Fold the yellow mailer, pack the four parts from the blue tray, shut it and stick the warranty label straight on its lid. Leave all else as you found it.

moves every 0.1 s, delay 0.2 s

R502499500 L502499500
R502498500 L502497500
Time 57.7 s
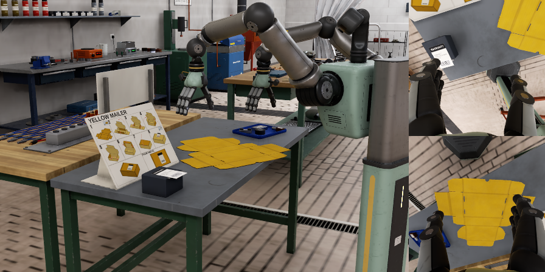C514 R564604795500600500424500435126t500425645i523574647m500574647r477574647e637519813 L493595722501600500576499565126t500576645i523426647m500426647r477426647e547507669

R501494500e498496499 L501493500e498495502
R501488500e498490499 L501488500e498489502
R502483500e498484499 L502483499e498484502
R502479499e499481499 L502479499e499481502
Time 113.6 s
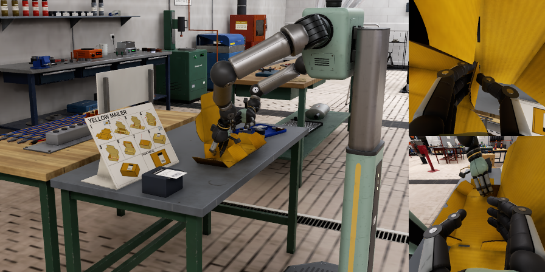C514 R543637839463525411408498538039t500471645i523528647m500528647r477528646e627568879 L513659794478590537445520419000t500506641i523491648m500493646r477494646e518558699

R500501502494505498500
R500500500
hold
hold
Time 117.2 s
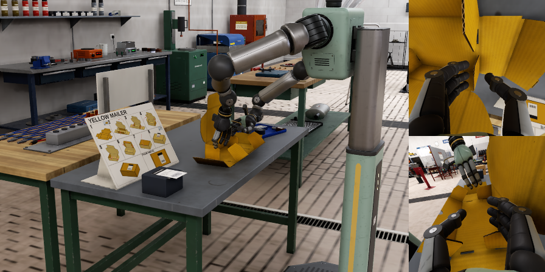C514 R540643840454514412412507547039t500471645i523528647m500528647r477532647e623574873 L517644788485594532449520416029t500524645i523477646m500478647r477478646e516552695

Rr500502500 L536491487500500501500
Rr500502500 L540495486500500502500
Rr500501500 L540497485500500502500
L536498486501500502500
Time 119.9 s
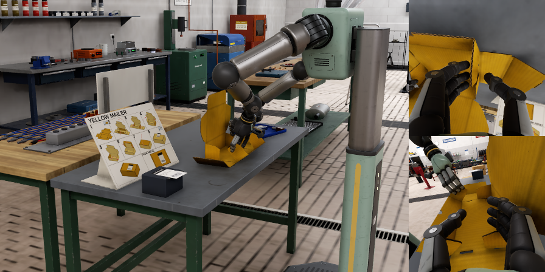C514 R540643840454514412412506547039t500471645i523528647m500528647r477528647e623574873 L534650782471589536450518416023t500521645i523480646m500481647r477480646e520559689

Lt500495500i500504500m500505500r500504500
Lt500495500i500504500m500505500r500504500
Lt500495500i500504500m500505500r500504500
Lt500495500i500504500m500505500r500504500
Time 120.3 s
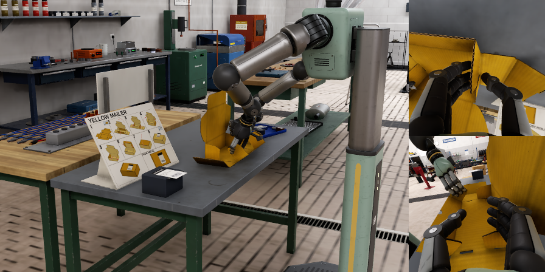C514 R540643840454514412412506547039t500471645i523528647m500528647r477528647e623574873 L534651783471588537450519415013t500517645i523484646m500486647r477484646e520559689

Lt500495500i500504500m500505500r500504500
Lt500495500i500504500m500506500r500505500
Rr500499500 Lt500495500i500504500r500505500
Lt500500499i500505500m500501499r500505500
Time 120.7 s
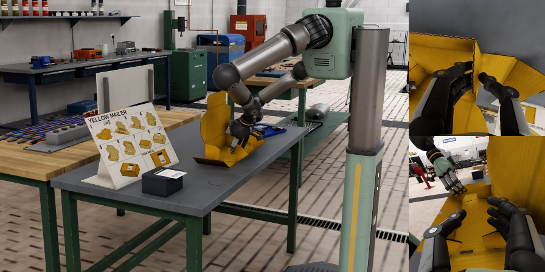C514 R540643840454514412412506547039t500471645i523528647m500528647r477528647e623574873 L534651783471588537450519415002t500511645i523489646m500492647r477489646e520559689

Lt500500499i500499500r500505500
L499501501498500498500t500493497i500503499m500506498r500502499
L496502504494499494500t500485493i500506497m500509497r500504497
L493504507490498490500t500479490i500510496m500512496r500507496
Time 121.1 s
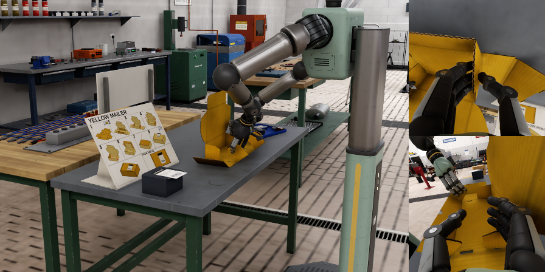C514 R540643840454514412412506547039t500471645i523528647m500528647r477528647e623574873 L534651783471588537450519415001t500511645i523490647m500492647r477494647e520559689

L492505508488498488500m500512495r500508496
L492505508488498487500t500482491e494495534
Re499502497 L492506507489498487500i500507497r500510496
Rr500498500 L492507506490499487500r500510495
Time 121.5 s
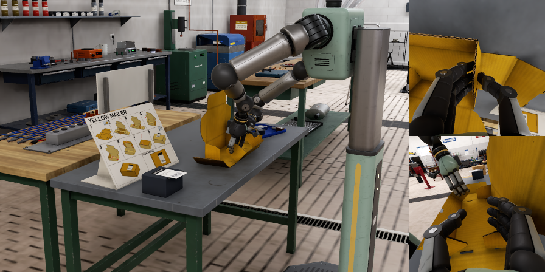C514 R540643840454514412412506547039t500471645i523528647m500528647r477528647e623574873 L532652785482595525454515413000t500508644i523492646m500493647r477493646e519559699

L492508505490499486500
L492509504491500486500
L492510504492500487500
L492512504492500488500i500504499r500512495
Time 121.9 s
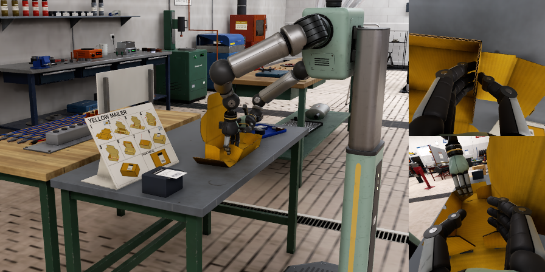C514 R540643840454514412412506547039t500471645i523528647m500528647r477528647e624574873 L528655787504600508458509410000t500508644i523493645m500493647r477492646e517558714

L492514504492500489500
R505508498498500498500 L493514504494500492500
R505510499500499502500 L496509502497500497500
R505511499502498505500 Lr500514493
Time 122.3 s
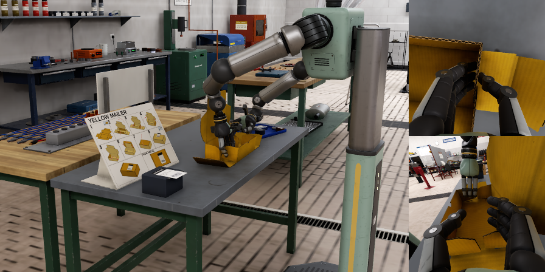C514 R540643840454514412412506547039t500471645i523528647m500528647r477528647e624574873 L525659789522597496458506409000t500508644i523494645m500493647r477492647e520558728

R505511498503498506500
R504511499504498506500
R503511500504497507500
R503511500503497507500r500501500
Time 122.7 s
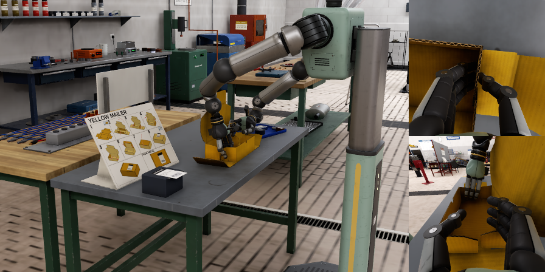C514 R541645840455513412411492544039t500471645i523528647m500528647r477526647e622574873 L524660789524597494458505409000t500508644i523493645m500493647r477492647e520558729

R502511500503497507500
R502510500503498506500r500503500
R501509500r500504500
Rr500504500
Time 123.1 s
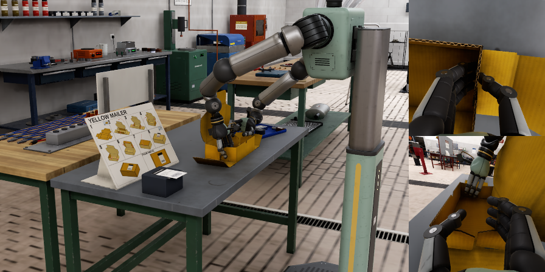C514 R541646840457513411411477539039t500471645i523528647m500528647r477524646e620574872 L524660789524597494458505409000t500508644i523493645m500493647r477492647e520558729

hold
hold
R503509500r500503501 Lt500489495i500502499m500508497r500509495
R503509500500501500500 L500501500t500498499i500501500m500501499r500502499
Rt500499501 L500488500503500504500t500501500i500499500m500499500r500499500e492491486
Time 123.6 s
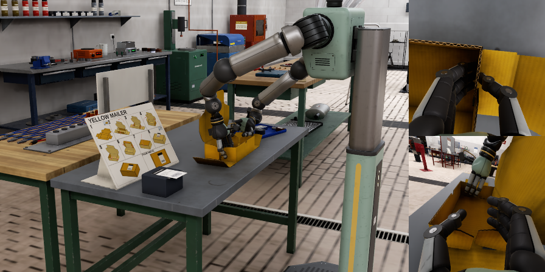C514 R541646840458514410411475538039t500471645i523528647m500528647r477527646e620573872 L524660789524597494458505409000t500508644i523493645m500493647r477492647e520558729

R503509500499500500500 L501473499505500506500e485480477
L501464498505500507500t500500499i500499500m500499500r500499500e485477475
L500465495506500507500t500501500i500499500r500499500e488481474
R502509496t500498500 L494471488508500505500t500504499i500497499m500497499r500496499
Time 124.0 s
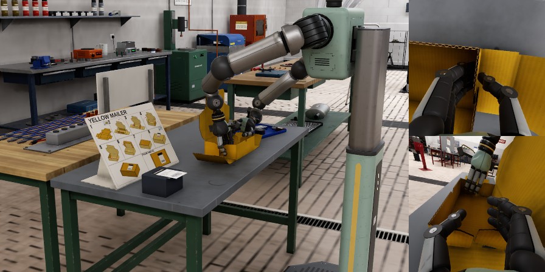C514 R541646841457514411411474538039t500471645i523528647m500528647r477529647e621573872 L524654789520598498458506409001t500510645i523491646m500491648r477490647e517554724

L488479478510499501500t500508500i500492500m500492499r500492499
L481488467513499498500t500511500i500488499m500489499r500490499
Rt500496500r500499500 L475495459516500497500t500514500i500489498m500489500r500490500
L471499453517500496500t500513500m500493500r500494500
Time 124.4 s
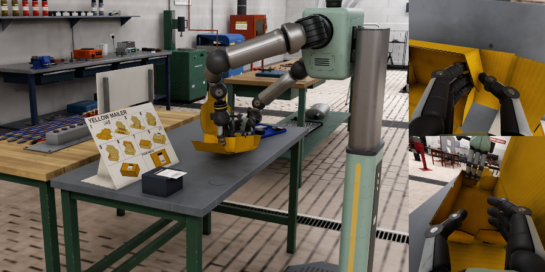C514 R540646841457514411411474538037t500473645i523528647m500528647r477529647e620573872 L521641783513598512459516410011t500514644i523479648m500486647r477485647e513547701

Rt500495501 L472500453516500496500t500511500i500508496
Rr500498500 L474504457517500495500t500502500i500500498m500502500r500501500
L479509466518501494500t500492499i500496500m500503499r500503499
Rt500495500r500497500 L482515474517501494500t500490499i500496501r500504499
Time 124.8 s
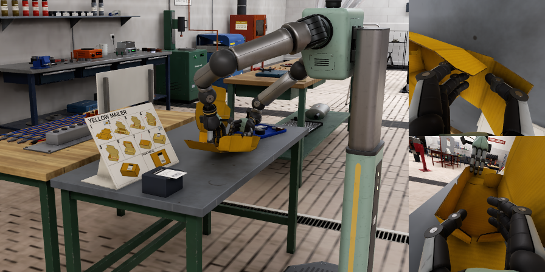C514 R540647840457514411411475539038t500472645i523528647m500528647r477530647e620574872 L511641768517593532461536415031t500526644i523466646m500478647r477478647e518546678

L485519480516500494500t500491498m500503499
L489521486514500494500i500502500
Rr500497499 L494520494512500495500t500496499i500503500r500502500
Rr500497499 L502519506507500497500t500509503i500514500m500496501r500496501
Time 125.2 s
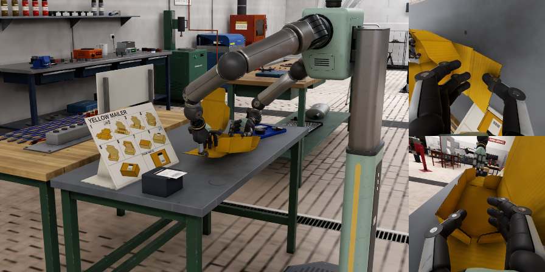C514 R540646840457513411411475538038t500471645i523528647m500528647r477529647e619574871 L503646756526580554465560428020t500518643i523463646m500481646r477481646e525548666

Rt500495500r500497499 L508517516t500506503i500501500m500500501r500500501
L511516521t500501503i500502501m500503501r500503501
Rr500497500 L510515520i500501500
L507509513t500496500i500505500m500505500r500505500
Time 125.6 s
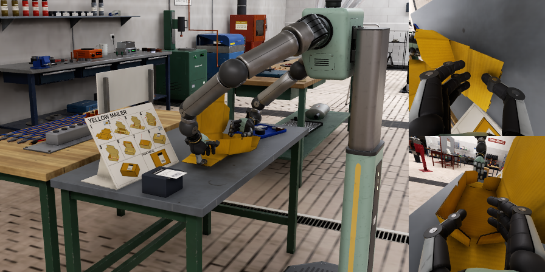C514 R540646840457513410411475538039t500471645i523528647m500528647r477528646e619574871 L503655758530572563469570436022t500520644i523469646m500480647r477480647e525555671

Rt500494501 Lt500495500i500505500m500505500r500506500
Lt500495500i500505500m500505500r500506500
Li500505500m500505500r500506500
Lt500496501i500505500m500506500r500506500
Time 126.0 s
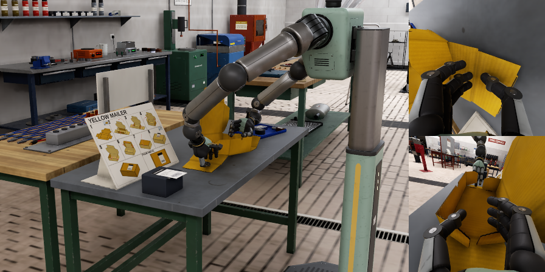C514 R540646840457513410411475538039t500471645i523528647m500528647r477528647e619574871 L506658763530572563469570435011t500515645i523473647m500486647r477487647e525557673

Lt500496501i500505500m500506500r500506500
Lt500496501i500505500m500506500r500505500
Lt500496500i500505500
Li500505500
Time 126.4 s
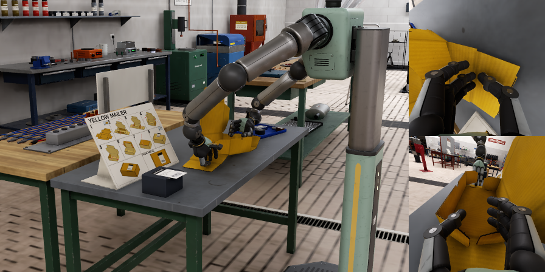C514 R540646840458513410411475538040t500470645i523528647m500528647r477528647e619574871 L506658763530572563469570435001t500510645i523478647m500492647r477492647e525557673

Li500505500m500503499
Rt500496501 Li500505500
L501498502499500500500i500505500
L502492505494500503500i500505500
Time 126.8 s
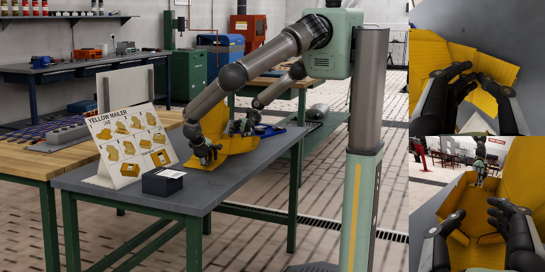C514 R540646840458513410411475538040t500470645i523528647m500528647r477528647e619574871 L506658763530572563469570435000t500508645i523484647m500493648r477496647e525557673

L504485509488500506500i500505500
L505482510485500507500i500505500
L506482511484500507500i500505500
Rt500496500 L506483512484500507500i500506500
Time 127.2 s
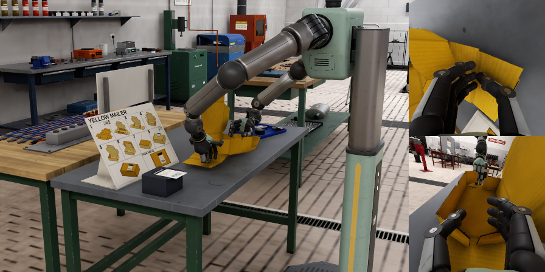C514 R540646840458513410411475538039t500470645i523528647m500528647r477528647e619574871 L506655764527578556466562430000t500508645i523489647m500493648r477496647e524555672

L506484513484500507500t500495498i500501499m500505498r500502499
Rr500496500 L507485512484500507500
L508485513484500507500t500494498i500500499r500503499
L508486515484500507500t500487494i500504498m500509496r500505498
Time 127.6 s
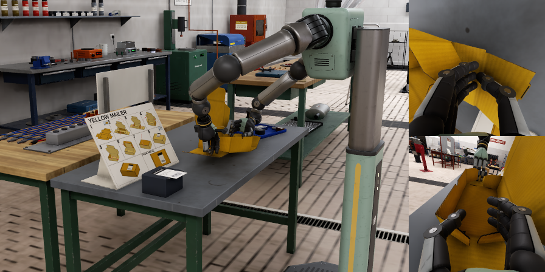C514 R540647840458514410411475538040t500469645i523528647m500528647r477528647e619574871 L508648769516593534460537416000t500507645i523494646m500493648r477496647e518550681

Rr500496499 L508488516484500507500t500482490i500507497m500512494r500508496e487492547
Rt500498500 L508488517484500507500t500486492i500505498m500511495r500505497e488487553
L508489517484500507500t500488494i500502499r500502499e490483558
Rr500496499 L509491517484500507500t500488494i500501500m500513495r500501500e495483561
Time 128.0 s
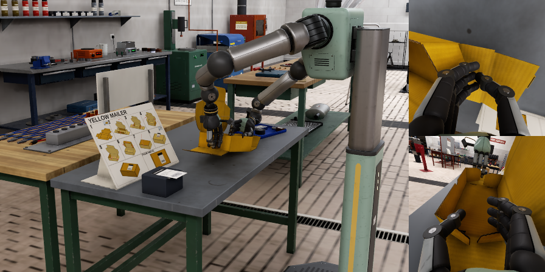C514 R540647840458514410411475538041t500469645i523528647m500528647r477528647e620574872 L511643773506599514457515411000t500504644i523497645m500492648r477501645e514548694

L510492519484500507500t500490494i500499500r500499500e501484565
Rt500499501 L510492520485500507500t500496498i500496502m500508497r500496502e507485569
Rr500496500 L508493517486500506500t500500499i500495502m500506497r500495502e511484560
L503497506496500502500t500506500i500491503m500501499r500490503e504487526
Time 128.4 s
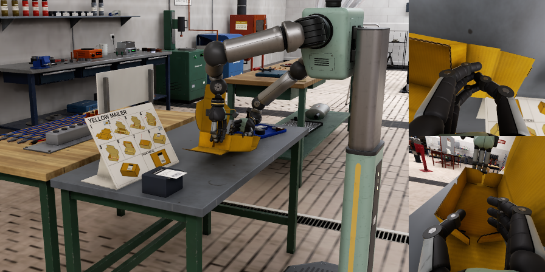C514 R540647841458514410411475538041t500469645i523528647m500528647r477528646e619574871 L514639780495599490457489410000t500503644i523499644m500491648r477504643e512540720

L498502494506500497500t500515500i500485502m500491499r500483502e494492484
Rt500500499 L494505485510500495500t500521500i500482501m500486499r500479501
L493504485511500495500i500484501m500485500r500482501
L494504487512500495500i500487500m500490500r500489500
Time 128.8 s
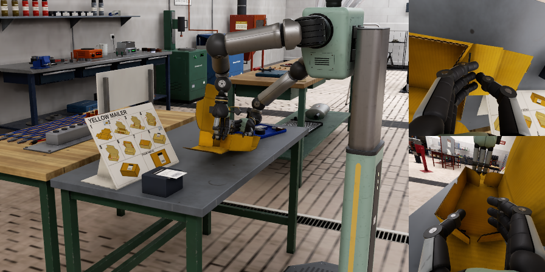C514 R541647841458513410411475538041t500469645i523528647m500528647r477529647e619574871 L515638782492599485457483411006t500512644i523489646m500488647r477490646e512535726

Rr500494500 L494503487512500495500t500505500i500490500
Rt500499501 L492498483513500494500i500496500
L490493479514500493500i500501500
Rt500500501r500494499 L489491474515500492500i500503500m500501499
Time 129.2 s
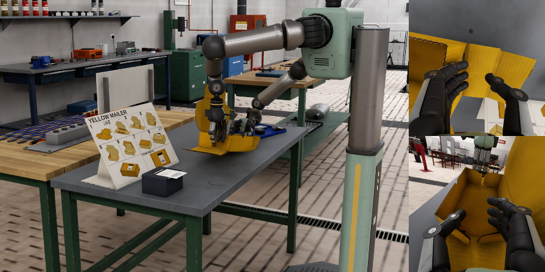C514 R540647840458514410411475538039t500470644i523528647m500528647r477528647e619574871 L513639777499600500457499410032t500525644i523475646m500476647r477477646e510536711

L490491474516500492500
L493497475517500493500m500501500
L496504477517500493500
Rr500495499 L498509478516500492500
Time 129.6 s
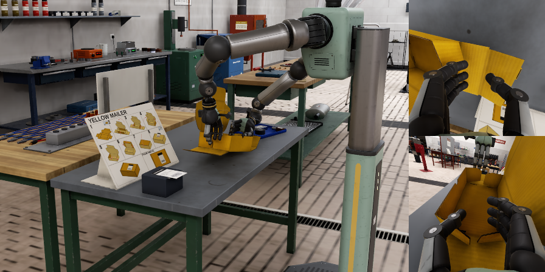C514 R540647840458514410411475538039t500470645i523528647m500528647r477528647e619574871 L509636768510597521458524412032t500526644i523475646m500476646r477476646e513535686

L499510479516500492500
L499511479517500493500
Rr500495499 L500512480517500493500t500499501i500501500
L502516484515500493500t500499500m500502500r500501500
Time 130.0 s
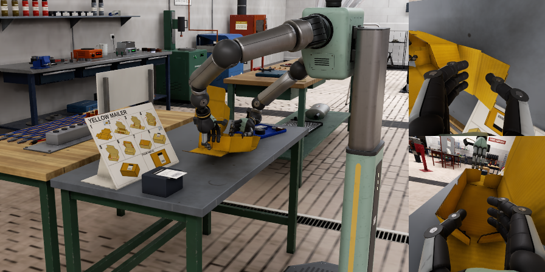C514 R540647840458514410411475538039t500471645i523528647m500528647r477528647e619574871 L507639759521587544462549421032t500526644i523476646m500476647r477476646e521537668

Rt500499500 L503520488514500493500t500494499i500503500m500504499r500503500
L505526493514500494500t500488496i500506498m500507498r500507498
Rt500498500 L507528497513500495500t500486495i500508498m500508498r500508498
Rr500496499 L506518499507500497500t500504502i500499501m500498501r500499501
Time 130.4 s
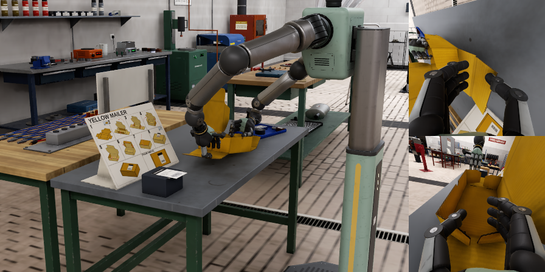C514 R540646840458514410411475538038t500471645i523528647m500528647r477527646e619574871 L508645752530571563469570436029t500524644i523477646m500478647r477477646e526543662

L502505501502500499500t500510504
L501499502t500513504
Rt500497500 Lt500510502i500498500m500497500
Rr500497500 Lt500507502r500499500
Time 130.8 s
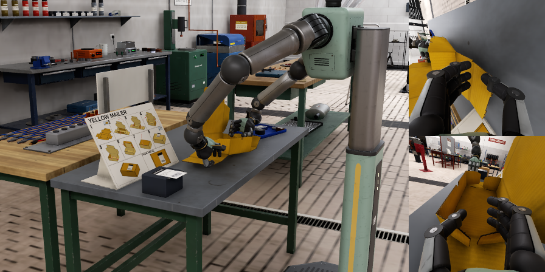C514 R540646840458514410411475538038t500472645i523528647m500528647r477527646e619574871 L510653751534561571473579445022t500519644i523480646m500480646r477480646e527549664

Lt500505501
Lt500503501
Rt500496500r500497500 Lt500501500
L500501501
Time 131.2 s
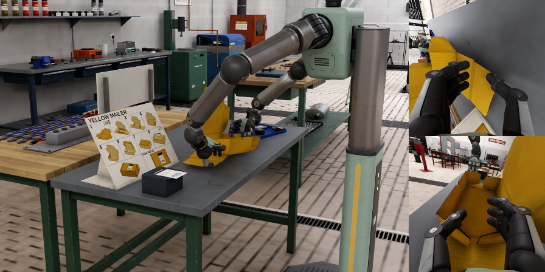C514 R540646840458513410411475538038t500472645i523528647m500528647r477527646e619574871 L510653751534561571473579445033t500528646i523478646m500478646r477478647e527549664

R504507500r500497500 L497505502498501501500t500499500
R502507498500501500500 L493510503497503502500
R501507497500502500500t500496501r500498500 L491513504496504502500t500498499
R501506496 L492513504496504502500
